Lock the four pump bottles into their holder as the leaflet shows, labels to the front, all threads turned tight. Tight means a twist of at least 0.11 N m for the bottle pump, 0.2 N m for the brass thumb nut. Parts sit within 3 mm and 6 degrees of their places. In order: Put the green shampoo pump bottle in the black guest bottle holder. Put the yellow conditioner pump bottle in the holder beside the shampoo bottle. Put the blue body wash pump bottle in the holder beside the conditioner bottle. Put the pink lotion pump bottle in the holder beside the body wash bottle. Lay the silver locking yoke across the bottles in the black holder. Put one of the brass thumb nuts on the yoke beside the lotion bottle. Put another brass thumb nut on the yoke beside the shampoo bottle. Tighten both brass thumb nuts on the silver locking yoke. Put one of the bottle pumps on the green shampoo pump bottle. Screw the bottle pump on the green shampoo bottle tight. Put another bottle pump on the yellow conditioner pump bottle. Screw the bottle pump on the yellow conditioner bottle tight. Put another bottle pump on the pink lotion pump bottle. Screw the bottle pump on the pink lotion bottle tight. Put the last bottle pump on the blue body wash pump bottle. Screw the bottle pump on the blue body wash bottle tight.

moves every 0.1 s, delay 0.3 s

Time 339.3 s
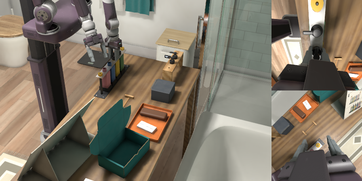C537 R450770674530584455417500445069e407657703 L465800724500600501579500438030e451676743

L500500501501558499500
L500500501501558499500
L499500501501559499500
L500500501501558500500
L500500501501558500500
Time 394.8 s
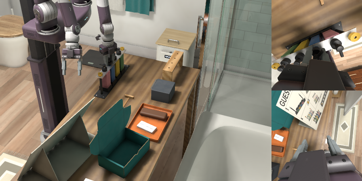C537 R418769635497584445400500505069e400657686 L459799709501600499411501455030e446678734

L500500502500561499500
L501500502500561498500
L501500502500562498500
L501500502501562498500
L501500501501562498500
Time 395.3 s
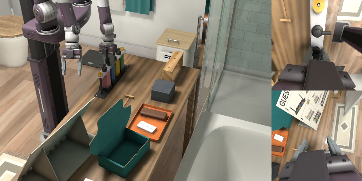C537 R418769635497584445400500505069e400657686 L459800709500600500419500559030e446678734

L501500501500561499500
L501500500500561499500
L501499500500561499500
L501499500500546499500
L501499500500522499520
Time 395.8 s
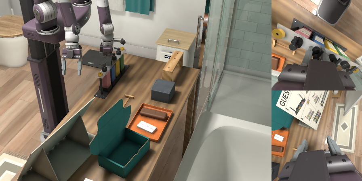C537 R418769635497584445400500505069e400657686 L459800710500600500516500599030e446678733

hold
L500500501499501500521
L499499501499494500500
L499499502500484500500
L499499501500469500500
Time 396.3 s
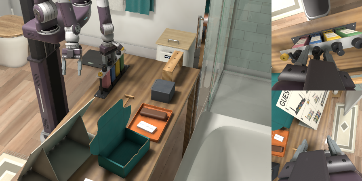C537 R418769635497584445400500505069e400657686 L460800709501600501572499570050e446678733

L500499501499453500500
L500499501499444500500
L500499502499441501500
L499499502499440501500
L499499502499441500500
